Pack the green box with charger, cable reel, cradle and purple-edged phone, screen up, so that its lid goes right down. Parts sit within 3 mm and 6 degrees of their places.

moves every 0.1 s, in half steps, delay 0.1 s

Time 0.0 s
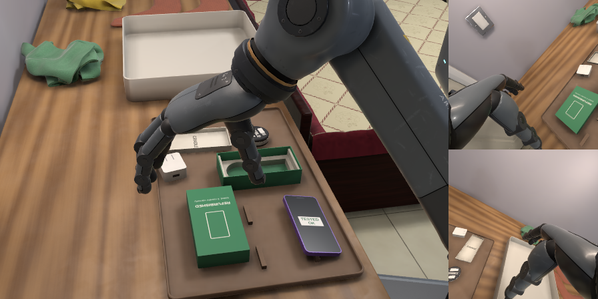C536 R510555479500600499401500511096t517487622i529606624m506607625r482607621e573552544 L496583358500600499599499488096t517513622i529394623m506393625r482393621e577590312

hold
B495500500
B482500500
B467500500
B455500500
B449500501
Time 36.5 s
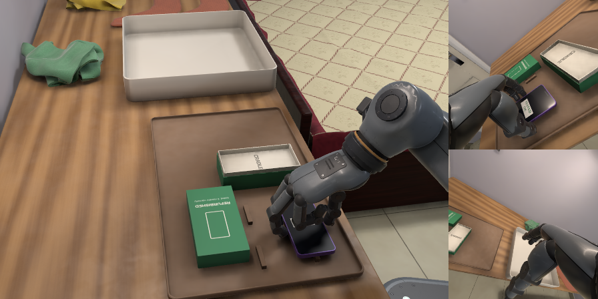C536 R539555475500600499401500511096t517487622i529606623m506607625r482607621e603552540 L532629385499600500598501520058t517491624i527416625m506416625r487460567e604598313

Lt500497500i500499500m500501500
Lt500492500i500501500m500504500r500500498
Lt500489499i500504499m500506499r500500497
Lm500505499
Lt501489499i500506500m500506499r500500497
Lr500500497
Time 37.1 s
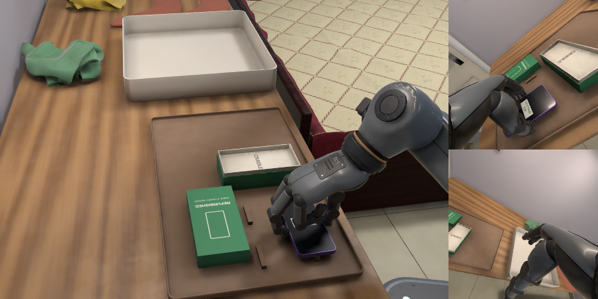C536 R539555475500600499401500511096t517487622i529606623m506607625r482607621e603552540 L532629385499600500598501520055t517489624i527418624m506418624r487460564e604598313

Lr500500497
Lr500500497
hold
Lr500499497
hold
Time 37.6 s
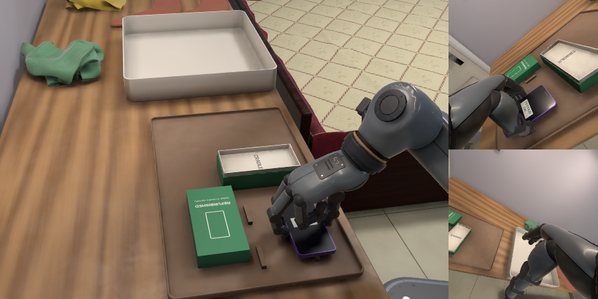C536 R539555475500600499401500511096t517487622i529606623m506607625r482607621e603552540 L532629385499600500598501520055t517489623i527418625m506418624r487460560e604598313

L500498500
L500494500r500499499
L500486502498504500500
L497472510498512500500
L492462517500522500500
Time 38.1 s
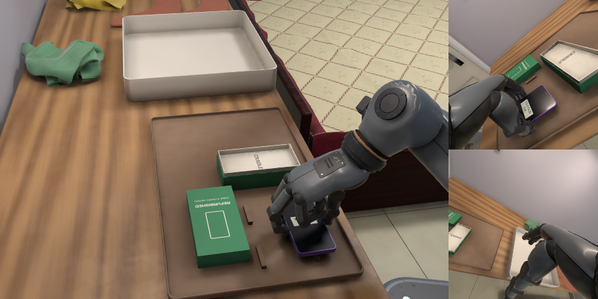C536 R539555475500600499401500511096t517487622i529606623m506607625r482607621e603552540 L532628385499600499598501518055t517489623i527418625m506418625r487458557e604598313

L487458527500536500500
L483460534500546500500
L480474542500554500500
L477486546500560500500
L477494546500562500500
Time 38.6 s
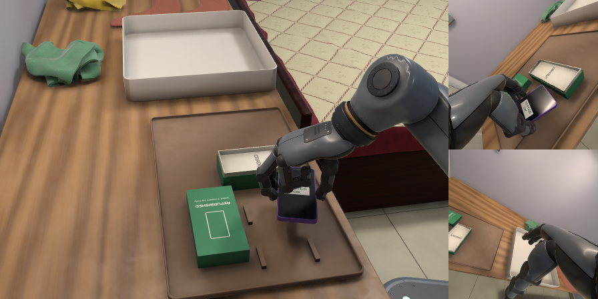C536 R539555475500600499401500511096t517487622i529606623m506607625r482607621e603552540 L528619393499600499599500483055t517489623i527418625m506418625r487458557e599593314

L477498546500562500500
L477500546502562500500
L477500548502564500500
L477500548500564500500
L477500546500562500500
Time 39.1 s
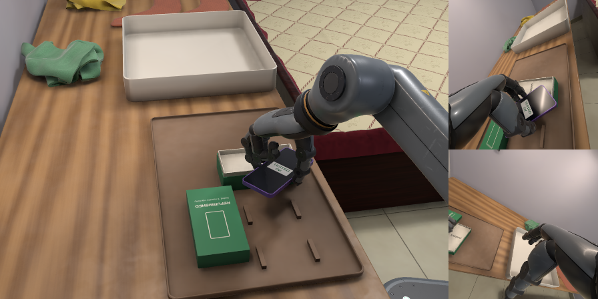C536 R539555475500600499401500511096t517487622i529606623m506607625r482607621e603552540 L522618405500600499572500431055t517489623i527418625m506418625r487458557e591591318

L478502544500558500500
L478502542500554500500
L483500534500544500500
L490498525500534500500
L495502514500522500500
